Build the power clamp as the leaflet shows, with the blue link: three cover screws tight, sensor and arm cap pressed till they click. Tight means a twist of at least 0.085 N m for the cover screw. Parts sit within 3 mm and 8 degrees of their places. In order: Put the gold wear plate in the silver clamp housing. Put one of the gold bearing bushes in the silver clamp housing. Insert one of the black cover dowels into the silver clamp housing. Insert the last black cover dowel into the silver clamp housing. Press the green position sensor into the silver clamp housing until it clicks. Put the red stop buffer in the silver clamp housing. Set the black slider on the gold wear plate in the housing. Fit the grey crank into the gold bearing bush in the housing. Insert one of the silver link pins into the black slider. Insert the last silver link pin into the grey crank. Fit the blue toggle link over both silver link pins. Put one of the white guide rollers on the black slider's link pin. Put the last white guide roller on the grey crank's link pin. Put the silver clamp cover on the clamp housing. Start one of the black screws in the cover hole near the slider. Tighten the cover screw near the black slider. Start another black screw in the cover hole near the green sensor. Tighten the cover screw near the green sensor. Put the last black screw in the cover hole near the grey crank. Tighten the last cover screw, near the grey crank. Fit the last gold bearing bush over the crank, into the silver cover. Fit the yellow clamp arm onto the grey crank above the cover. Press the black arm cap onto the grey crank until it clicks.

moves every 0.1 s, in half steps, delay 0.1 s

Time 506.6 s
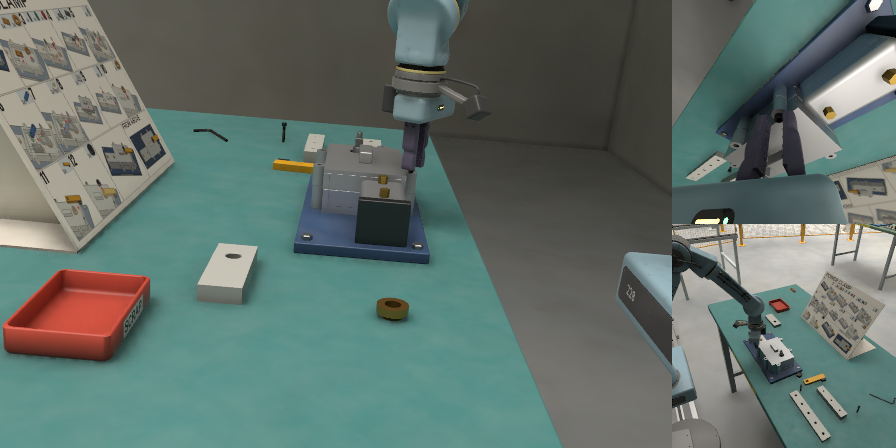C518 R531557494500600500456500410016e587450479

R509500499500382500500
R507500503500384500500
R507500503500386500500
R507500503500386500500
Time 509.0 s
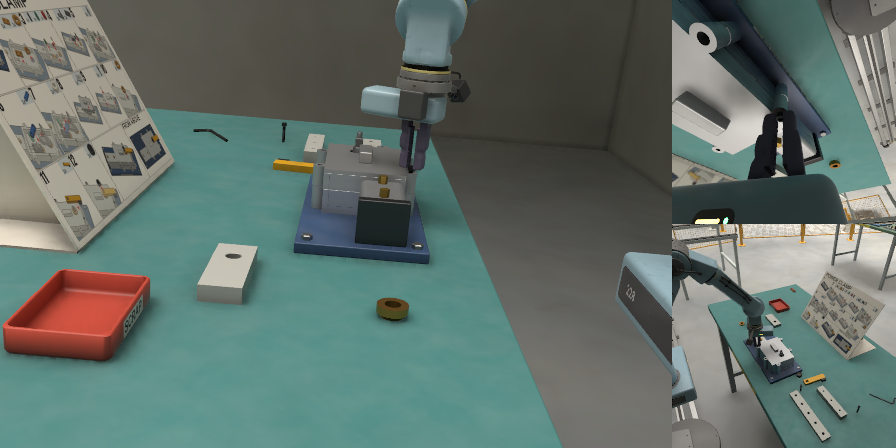C518 R533557495499600500589501455007e591450492

R499500498502618499500
R499500498500620500500
R499500498500618500500
R498500501499620498500
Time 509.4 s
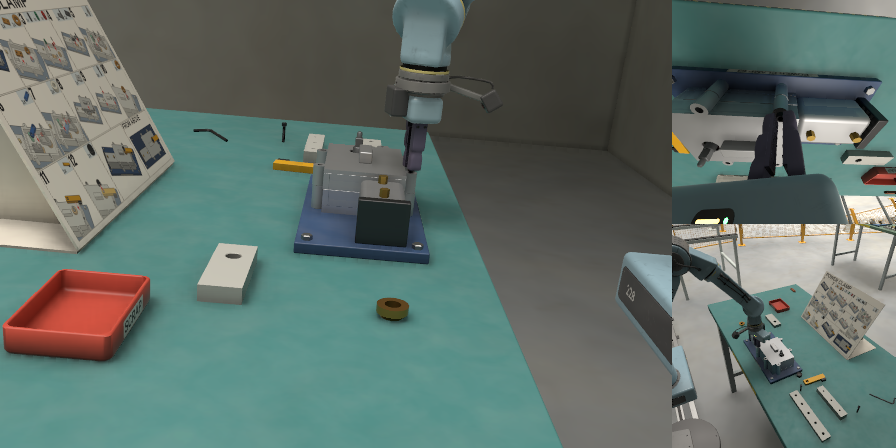C518 R532557495499600500513500401007e590449485

R498500501499620498500
R498500501500620500500
R499500503500622500500
R499500503499620498500
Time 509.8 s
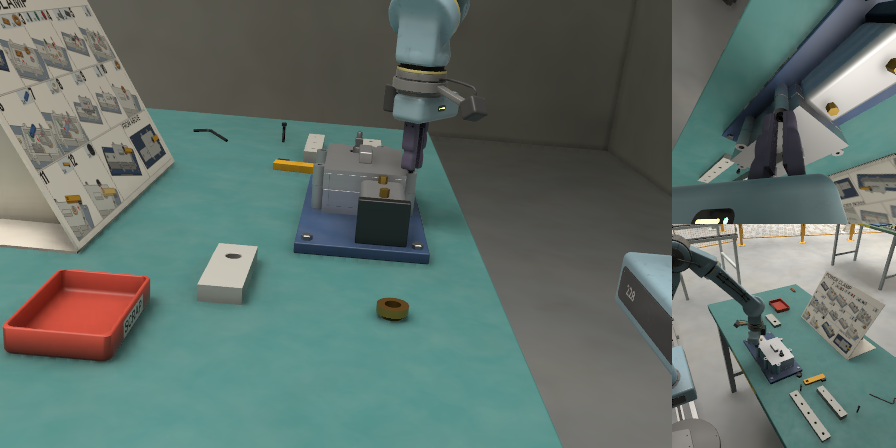C518 R531557495499600500431499427007e587450478

R500500504499620498500
R500500504500622500500
R500500504500620500500
R502500503500618500500
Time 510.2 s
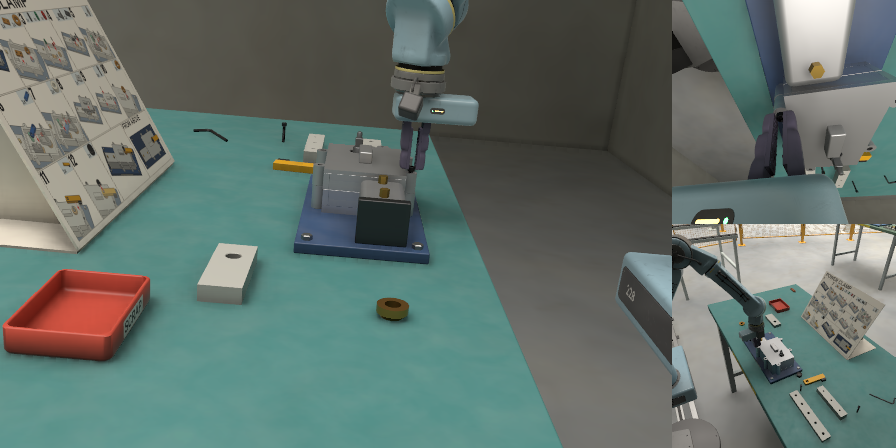C518 R531557496499600500400499508007e585451471

R503500505500618500500e490508471
R503500505500620500500
R505500504500616500500
R504500502500604500500
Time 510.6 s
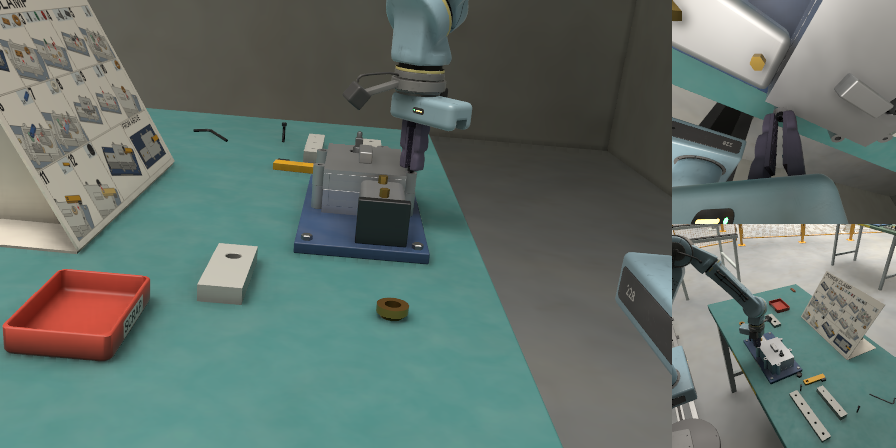C518 R531557496500600500435500576007e583452464

R504500502501586502500
R504500502501548502500
R501500502500516500500
hold
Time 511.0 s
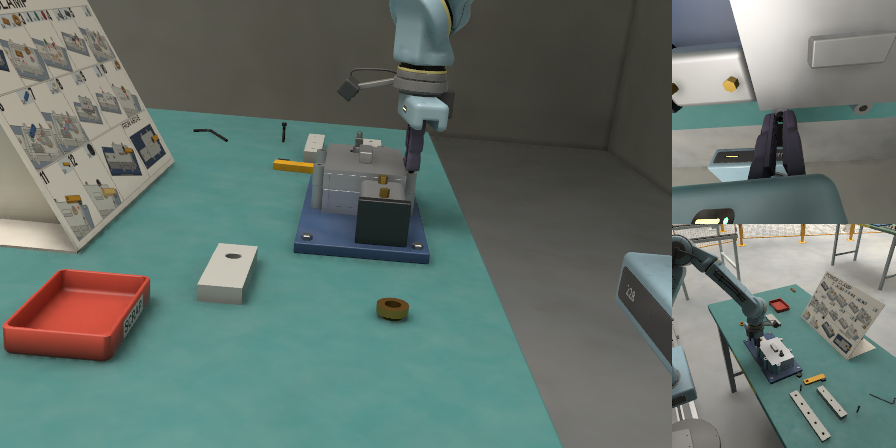C518 R532557497499600500490500600007e581454457

hold
R498500504500460500515
R496500505500420500508
R495500503500396500500
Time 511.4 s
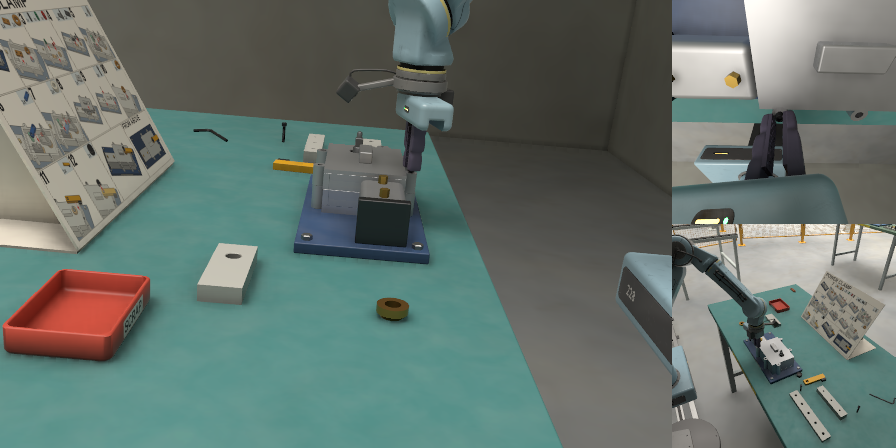C518 R531557497499600499472500596014e581454459

R493500497500386500500
R494500494500384500500
R496500493500382500500
R498500492500382500500
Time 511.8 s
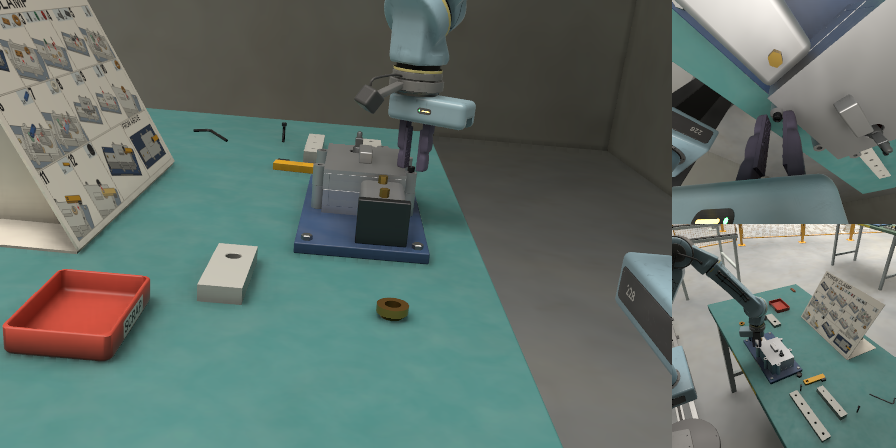C518 R530557497499600500409499542016e583452467

R500500493500384500500
R503498493500382500500
R503500493502382499500
R503500493502384499500
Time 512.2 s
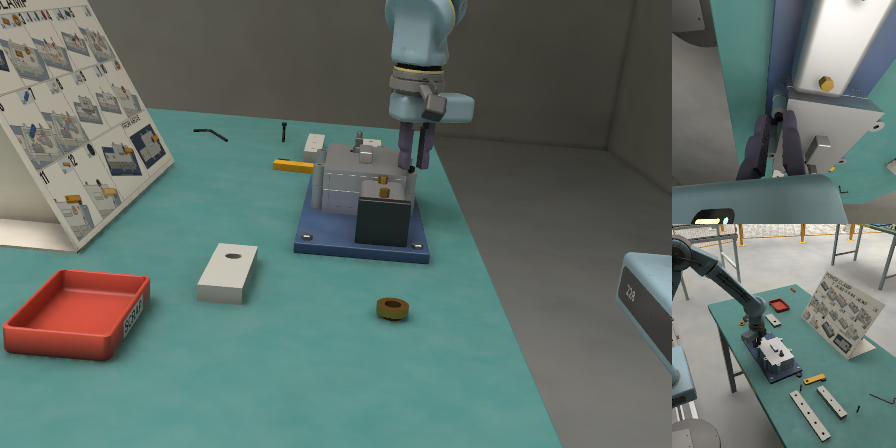C518 R531557495499600500410499456016e586450474

R506500494500382500500
R508500498500384500500
R508500498500382500500
R506500499500384500500
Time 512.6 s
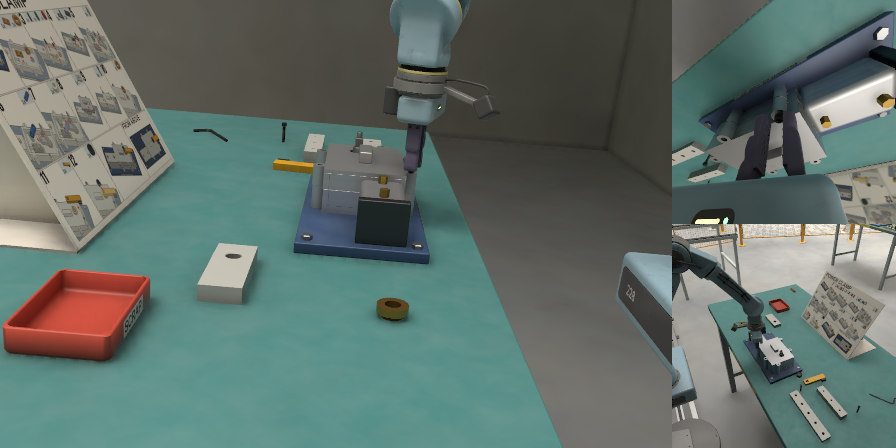C518 R532557494499600500478500403016e588449480

R507500500500384500500
R507500503500384500500
R506500506500388500500
R506500506500388500500
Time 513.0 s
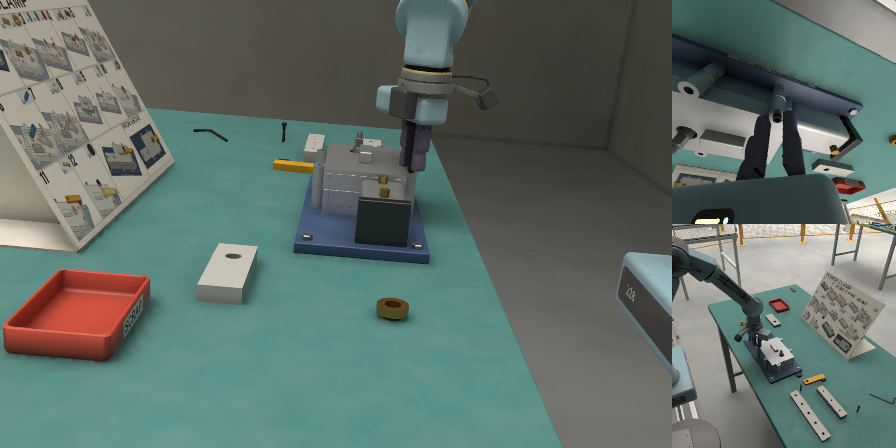C518 R533557494499600500561501420016e590449487

R504500507500390500500
R501500506500388500500
R500500507500386500500
R500500507500390500500
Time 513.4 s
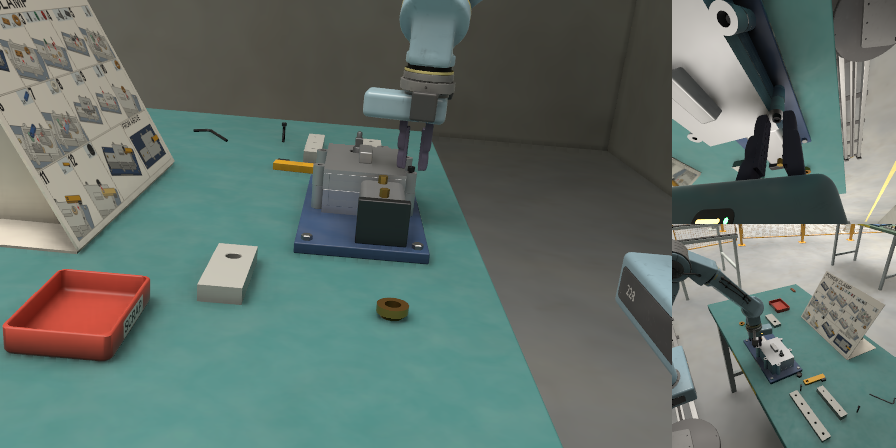C518 R534557496499600501600501492016e592450494

R500500507500388500500
R497500507499394498500
R496500505500400500484
R497502502500430500500
